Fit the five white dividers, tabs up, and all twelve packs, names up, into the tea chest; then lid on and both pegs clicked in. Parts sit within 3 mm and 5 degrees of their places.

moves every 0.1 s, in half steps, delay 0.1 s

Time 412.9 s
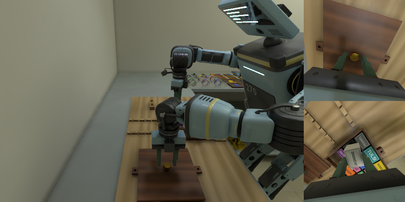C522 R533590459501600498532501595045e556539533 L515616379501600500600499504045e581553343

R496504404498454500500e502502406
R497504440498470502500
R497506470498486502500
R498504490
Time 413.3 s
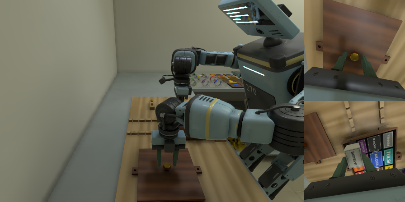C522 R533591438501600498499502600045e556540513 L515616379501600500600499504045e581553343

R498502498
R498500500500500500500
hold
hold
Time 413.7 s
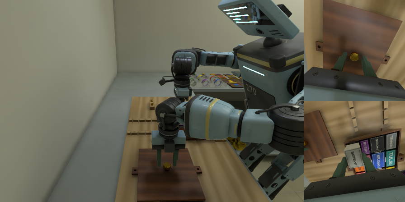C522 R532592437501600498497502600045e556541511 L515616379501600500600499504045e581553343

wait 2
R500502500
R500504500
R500512500500498500500
R500520500
